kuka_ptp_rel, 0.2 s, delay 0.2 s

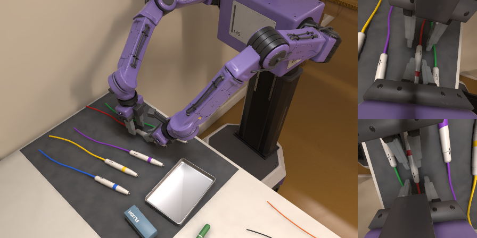R joints 105 2 41 51 -15 -77 -56, 627 -62 37, -4 13 -99, 96 28 0, 36. L joints 117 -4 14 77 71 -40 75, 609 -7 23, 20 -68 -71, -96 -28 0, 17. Torso joints 737. Camera 1019 645 962, -43 -51 -74, -76 65 -1

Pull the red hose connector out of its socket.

R: PTP_REL {A1 -0.22, A2 -0.27, A3 -0.04, A4 -0.26, A5 0.00, A6 0.07, A7 0.04}
L: PTP_REL {A1 0.08, A2 0.17, A3 0.01, A4 0.20, A5 0.00, A6 0.01, A7 -0.17}
L: GRIP(0.5)
